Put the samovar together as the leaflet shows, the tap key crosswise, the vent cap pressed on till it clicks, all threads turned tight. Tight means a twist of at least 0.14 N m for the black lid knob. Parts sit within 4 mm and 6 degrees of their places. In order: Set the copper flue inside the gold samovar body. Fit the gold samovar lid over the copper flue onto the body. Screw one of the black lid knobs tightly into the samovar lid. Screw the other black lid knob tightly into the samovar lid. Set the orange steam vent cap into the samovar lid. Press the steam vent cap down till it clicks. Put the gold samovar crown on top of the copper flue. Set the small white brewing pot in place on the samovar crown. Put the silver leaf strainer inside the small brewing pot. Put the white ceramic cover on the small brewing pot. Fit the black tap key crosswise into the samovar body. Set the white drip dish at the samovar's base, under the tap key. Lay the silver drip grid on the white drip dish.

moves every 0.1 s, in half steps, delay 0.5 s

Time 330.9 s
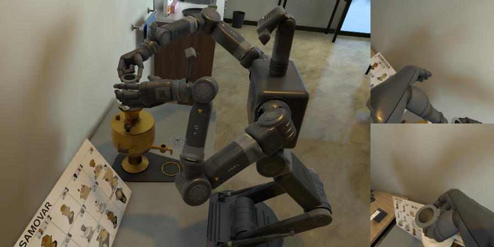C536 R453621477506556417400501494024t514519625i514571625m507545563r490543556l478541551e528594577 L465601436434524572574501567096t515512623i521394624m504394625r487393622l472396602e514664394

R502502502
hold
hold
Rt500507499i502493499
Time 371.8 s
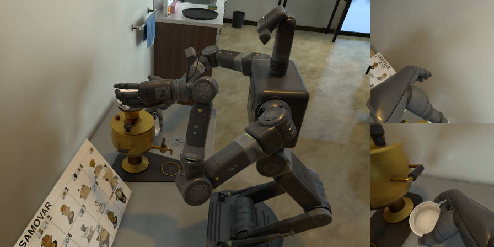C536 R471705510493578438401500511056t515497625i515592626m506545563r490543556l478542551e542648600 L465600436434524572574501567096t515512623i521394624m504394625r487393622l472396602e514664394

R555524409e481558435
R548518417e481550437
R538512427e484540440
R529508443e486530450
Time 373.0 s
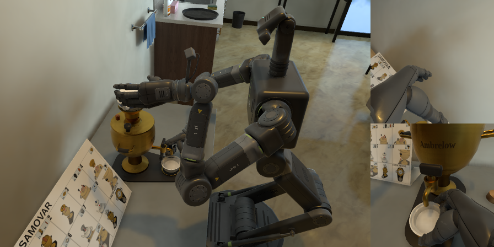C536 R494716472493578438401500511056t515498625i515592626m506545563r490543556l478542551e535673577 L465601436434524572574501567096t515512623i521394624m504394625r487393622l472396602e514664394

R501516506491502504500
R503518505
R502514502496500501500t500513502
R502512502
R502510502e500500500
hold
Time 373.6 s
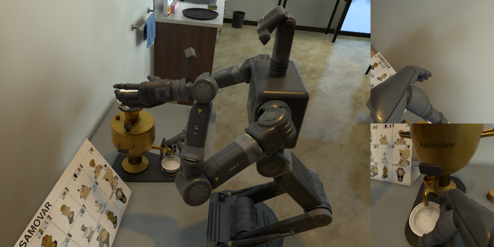C536 R494717472492577436401499511056t515498625i515592626m506545563r490543556l478542551e537675578 L465601436434524572574500567096t515512623i521394624m504394625r487393622l472396602e514664394

hold
R502498500
hold
Rt500512501i500487500
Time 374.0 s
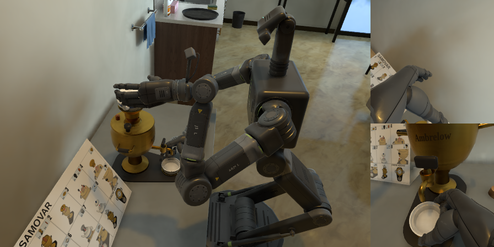C536 R494721472492575434401499511056t515497625i515592626m506545563r490543556l478542551e539677578 L465601436434524572574501567096t515512623i521394624m504394625r487393622l472396602e514664394

Rt500505501i500494501
Rt500499500i500501500
hold
Rt500499500i500502500
Rt500499500i500502500
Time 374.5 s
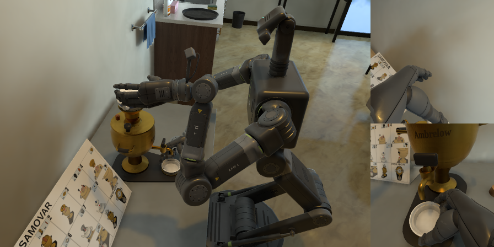C536 R494721472492575434401499511056t515497625i515592626m506545563r490543556l478542551e538677578 L465601436434524572574501567096t515512623i521394624m504394625r487393622l472396602e514664394

Rt500497499i500504500
Rt500494499i500508499m500499505r500498504l500498504
Ri500507499m500498507l500499503
Ri500505499m500499509r500498507l501498506
Rm500500506r500500504l500499503
Rm500501504r500500504l500500503
Rr500500502l500500502
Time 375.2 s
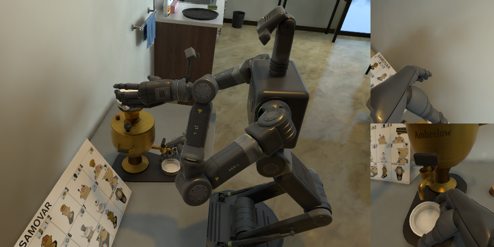C536 R494721472492575434401499511065t515492624i515599626m506544564r490543556l478541551e538677578 L465601436434524572574501567096t515512623i521394624m504394625r487393622l472396602e514664394

Rm500500502r500500502
Rm500500501r500500502
Rl501500501
Rr500499501
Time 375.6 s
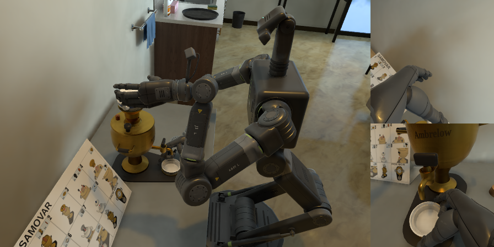C536 R494721472492575434401499511070t515489623i515604624m506543573r490541563l478540557e538676578 L465601436434524572574501567096t515512623i521394624m504394625r487393622l472396602e514664394

Rr500499501
Rl500499501
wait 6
R502492508
R503482514
R504466528
R508452539
R508442551
R510434557e509448555
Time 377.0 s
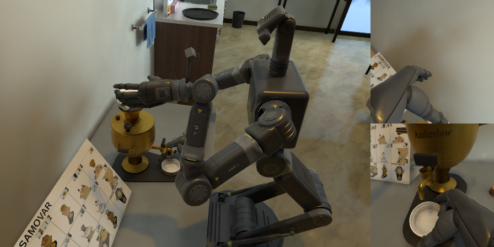C536 R494721472492575434401499511070t515489623i515604624m506544574r490540566l479539560e538676578 L465601436434524572574501567096t515512623i521394624m504394625r487393622l472396602e514664394

R507448545
R505472524
hold
hold
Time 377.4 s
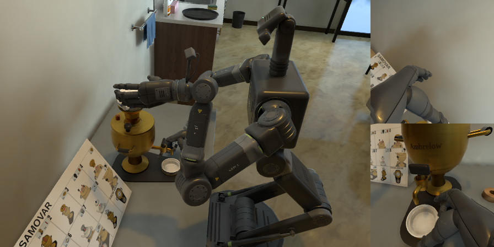C536 R495713479492575434401499511070t515489623i515604624m506544574r490540566l479539560e539672585 L465601436434524572574501567096t515512623i521394624m504394625r487393622l472396602e514664394

hold
hold
hold
hold
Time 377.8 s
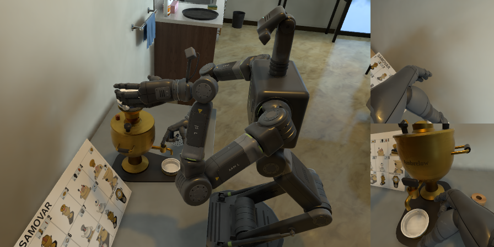C536 R496707485492575434401499511070t515489623i515604624m506544574r490540566l479539560e541666591 L465601436434524572574501567096t515512623i521394624m504394625r487393622l472396602e514664394

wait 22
R504496532t500508501i500492501
R509494565t500514501i500487501
R514494597502500500500t500514501i500486501e563456577
R516498609t500511500i500488500e573446579
R515500615502500500500t500511500i500489500e581440577
R514502618502500500500t500512500i500489500e590442571
R516504617t500512500i500489500e592442561
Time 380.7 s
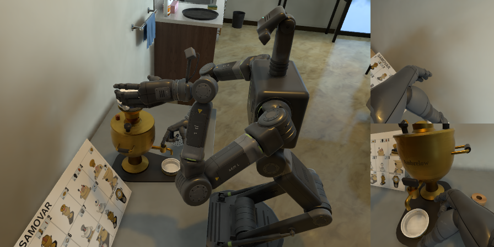C536 R496707488492575434401499511064t515493624i515599625m506544574r490540566l479539560e544664595 L465601436434524572574500567096t515512623i521394624m504394625r487393622l472396602e514664394

R516508617502500500500t500510500i500495500e590442551
R514512607502500500500t500507500i500494500
R511516592t500501499i500495499
R507512556t500499500i500497500
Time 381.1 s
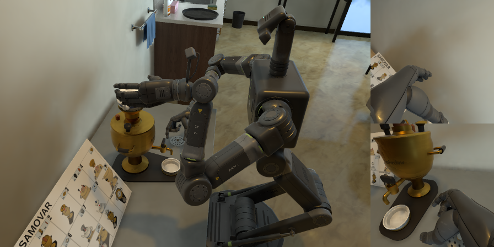C536 R499707508492576435401499511040t515508625i515583626m506544574r490540566l479539560e559654609 L465600436434524572574501567096t515512623i521394624m504394625r487393622l472396602e514664394

R505506524t500501500i500498500
Rt501507499i501493499m500500499r500500498l500501499
Rt500501500i500499500m500500501r499500500l500501500
Rt500501500i500501500m500500501
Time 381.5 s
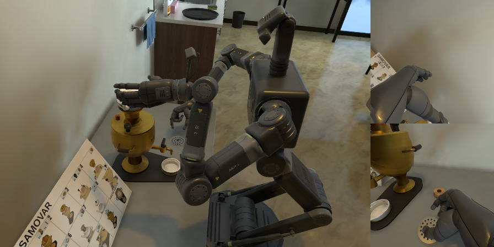C536 R501709530492577436401499511024t515520625i515574626m506544574r490540566l479539560e574644617 L465600436434524572574501567096t515512623i521394624m504394625r487393622l472396602e514664394

Rt500498501m500500501r500500501
R500502498
R498522482
R497542464
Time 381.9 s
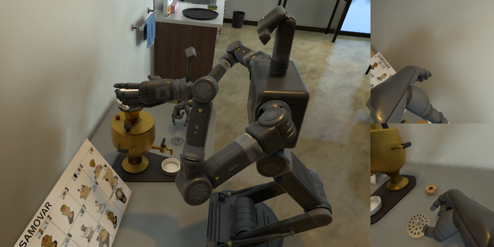C536 R502710535492577436401499511019t515523624i516569625m506543574r490540565l478539559e577643618 L465600436434524572574501567096t515512623i521394624m504394625r487393622l472396602e514664394

R495552454
R494548458
R495540466
R498532472t500505500i500498500
